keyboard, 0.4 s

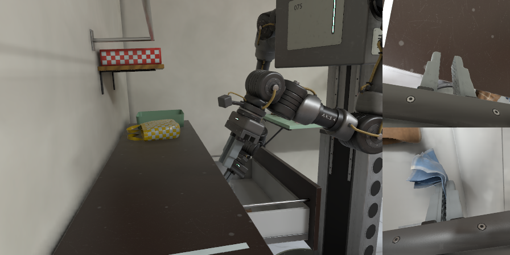R 119 491 1112, -62 74 -26, -75 -65 -10, 3. L 79 222 645, -47 88 -6, -20 -4 98, 18. Base. Camera 1162, -1 20 98, 100 4 0

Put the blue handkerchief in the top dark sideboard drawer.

R> d22 f19 w3 i1 l4
